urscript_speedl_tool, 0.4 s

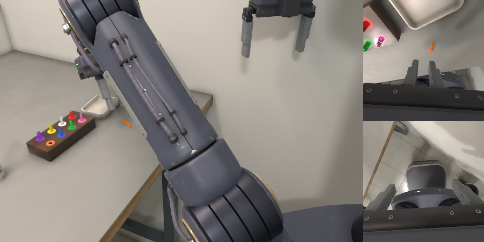R 190 275 668, 0 100 0, 97 0 22, 110. L -149 411 672, 29 87 -40, 82 0 58, 20. Camera 474, 0 57 83, 100 0 0

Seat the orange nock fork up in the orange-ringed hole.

speedl(in_tool([-0.001, 0.001, 0.000, 0.00, 0.00, 0.00]), a=5) # right
rq_move(0) # right
speedl(in_tool([0.026, 0.036, 0.047, 0.00, 0.00, 0.00]), a=5) # left
rq_move(210) # left
